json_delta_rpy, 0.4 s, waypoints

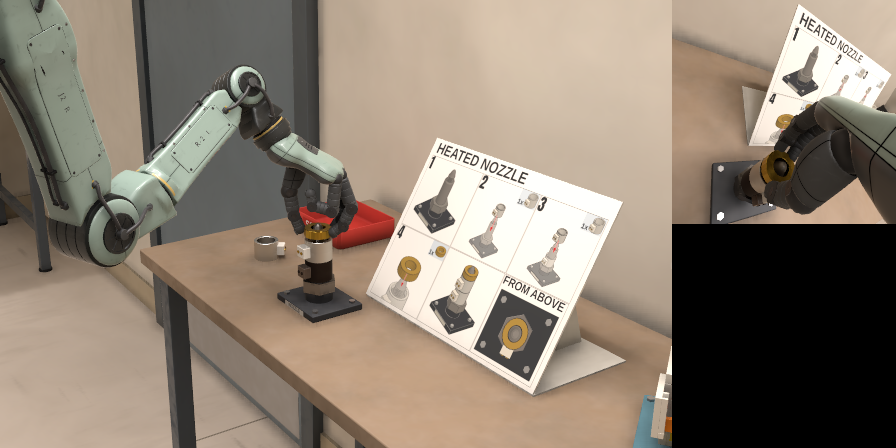R 584 -30 997, -1 0 -100, 63 -78 -1, 38, tips 20 27 149, 31 84 150, 8 84 150, -13 48 77. Camera -535 -1095 1561, 69 63 -34, 67 -74 -1

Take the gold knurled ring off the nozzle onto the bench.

{"arm": {"position": {"x": 0.1, "y": -0.4, "z": 1.5}, "rotation": {"roll": 0.0, "pitch": -0.7, "yaw": 34.6}, "grip": 0.20, "thumb": {"thumb_x": 2.1, "thumb_y": 30.4, "thumb_z": -8.1}, "index": {"index_x": -2.0, "index_y": -16.0, "index_z": -4.0}, "middle": {"middle_x": 0.0, "middle_y": -16.1, "middle_z": -5.2}, "ring": {"ring_x": 0.0, "ring_y": 0.5, "ring_z": -5.2}}}
